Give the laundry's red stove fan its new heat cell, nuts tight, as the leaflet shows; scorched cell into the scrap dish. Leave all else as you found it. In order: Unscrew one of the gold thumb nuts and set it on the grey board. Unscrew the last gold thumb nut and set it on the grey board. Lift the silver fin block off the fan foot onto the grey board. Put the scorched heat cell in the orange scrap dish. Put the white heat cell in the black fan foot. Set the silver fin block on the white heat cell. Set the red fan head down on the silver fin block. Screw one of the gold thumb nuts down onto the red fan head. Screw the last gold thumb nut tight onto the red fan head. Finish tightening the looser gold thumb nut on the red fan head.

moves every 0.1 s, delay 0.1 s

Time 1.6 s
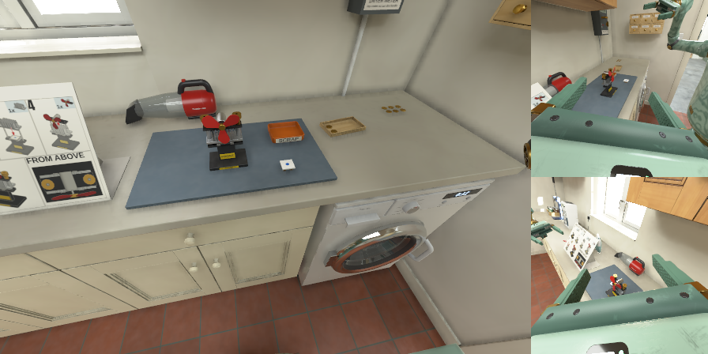C546 R510495333418517554544458579110e602541304 L393534307584510553550525417110e369576228 E491546

hold
E510494
E535480
E568460
E598443
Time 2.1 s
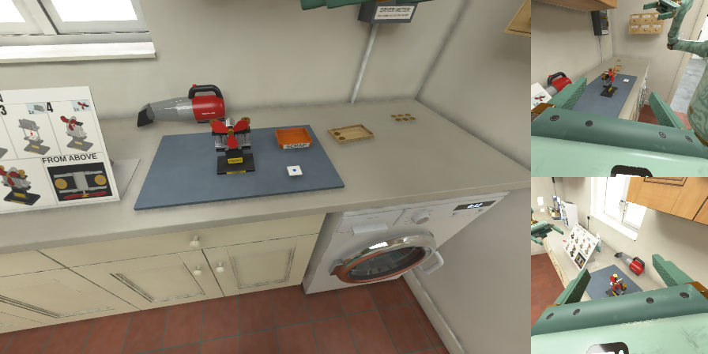C543 R518496332422517560550458576110e607542296 L399534314588510547544526414110e369577237 E495543

E613434
E609437
E586450
E553470
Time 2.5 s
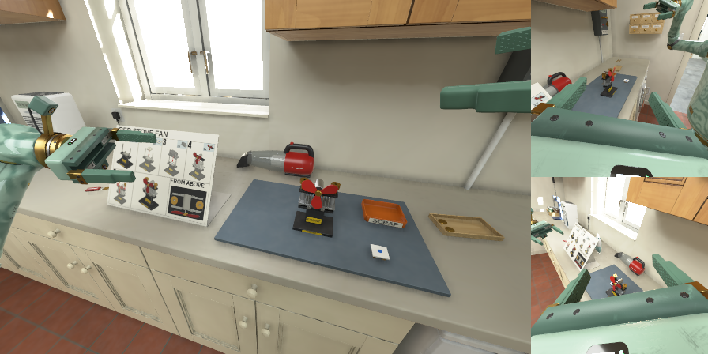C528 R559501311456517588578458547110e624547239 L444539347599510504502526403110e384582290 E521528

hold
hold
hold
hold
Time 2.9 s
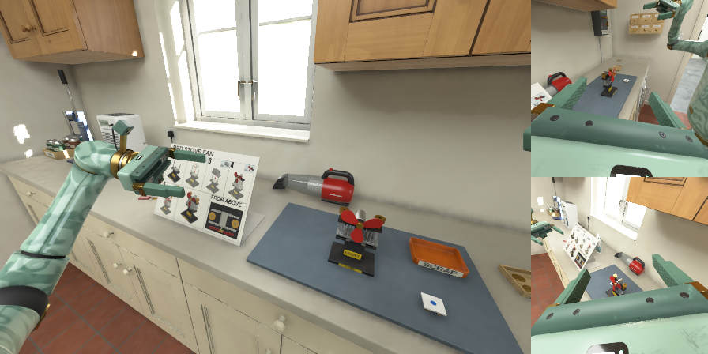C524 R569503301468517593583458536110e624548222 L460541352599510491489526404110e393583304 E529524

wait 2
E495502
E476515
E446536
E415557
E396570
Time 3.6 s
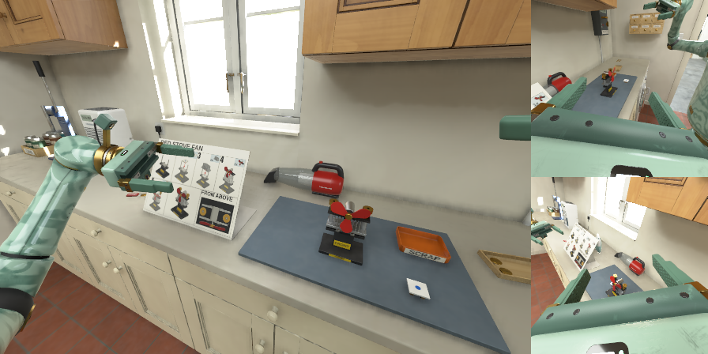C527 R563502307461517590580458543110e625547233 L450540349600510499497526403110e387582296 E524527

E397569
E419554
E451532
hold
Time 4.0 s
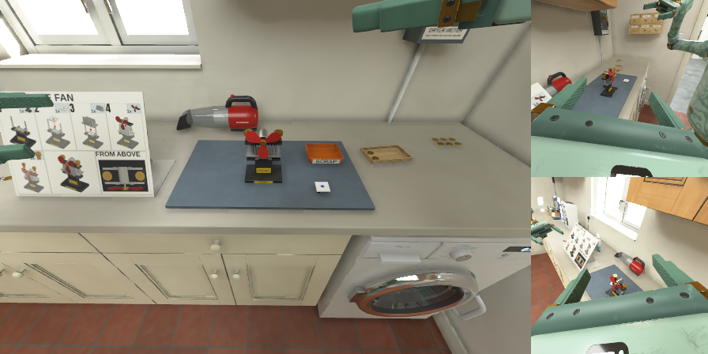C541 R530497328430517569559458569110e614542282 L410535326593510536532526409110e371577252 E502541

hold
hold
hold
hold
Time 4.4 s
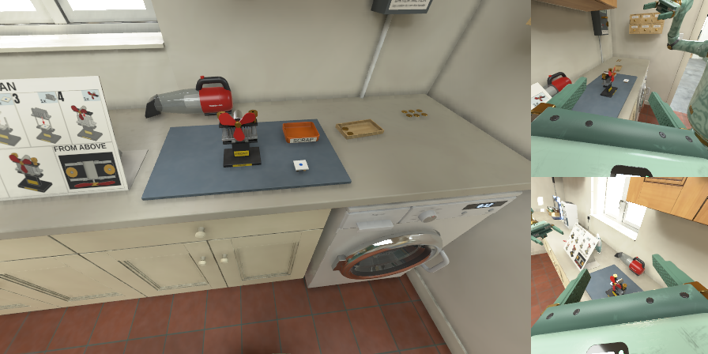C546 R518495332422517560550458576110e608541296 L399533315588510547543526414110e369576238 E495546

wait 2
B503500500
B508500501
R500500501 L500500501 B512499502
B516499503
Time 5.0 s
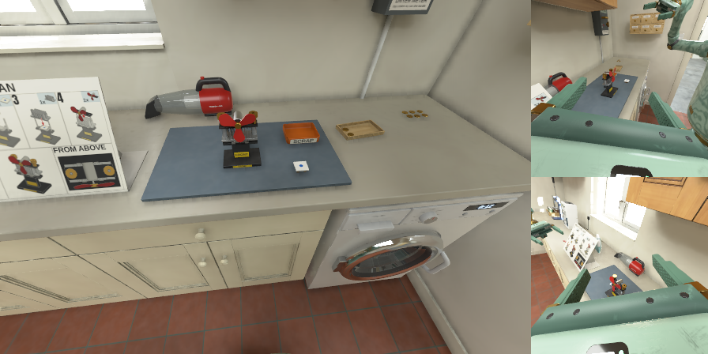C546 R518495332422517560550458576110e608541296 L399533315588510547543526414110e369576238 E495546

B520499503
B524499503
B526499503
B528499504
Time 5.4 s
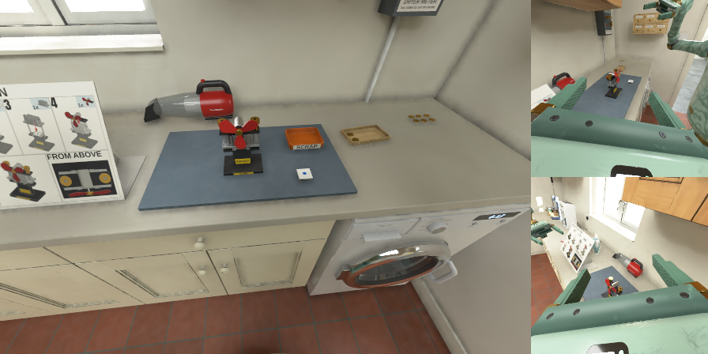C546 R518495332422517560550458576110e608541295 L399533315588510547543526414110e369576237 E495546

B529498504
B529498504
B528499504
B527499504
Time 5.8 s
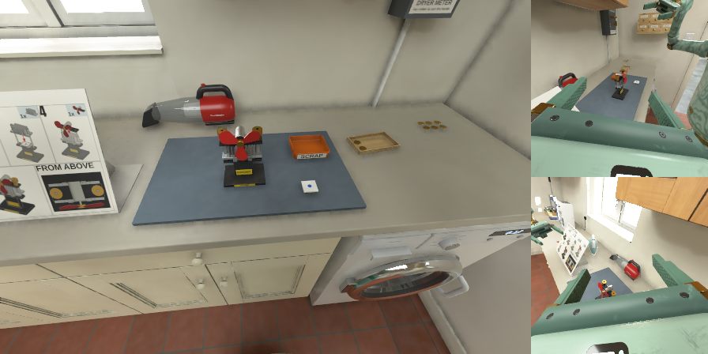C546 R518495332422517560550458576110e608541295 L399533315588510547543525414110e369576236 E495546

B525499504
B522499503
B518499503
B515499502
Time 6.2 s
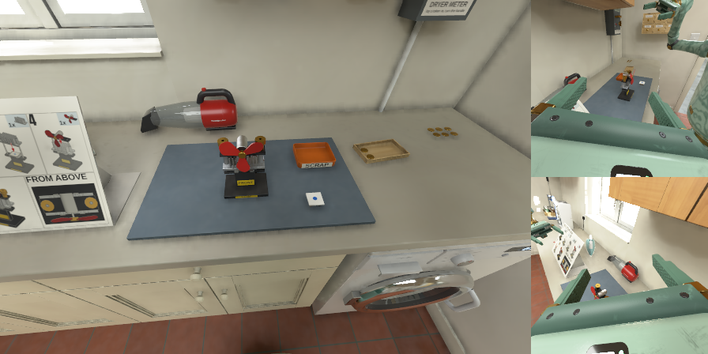C546 R518495332422517560550458576110e608541295 L399534315588510547543525414110e369576237 E495546

B511499501
B506500501
hold
hold
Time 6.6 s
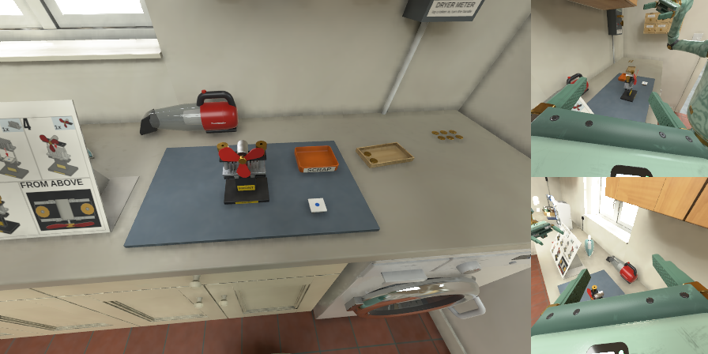C546 R518495332422517560550458576110e607541296 L399533315588510547543525414110e369576237 E495546

hold
hold
R495513504482504501490 L513503505498501502492
R489527507464509503481 L526507510495502504481
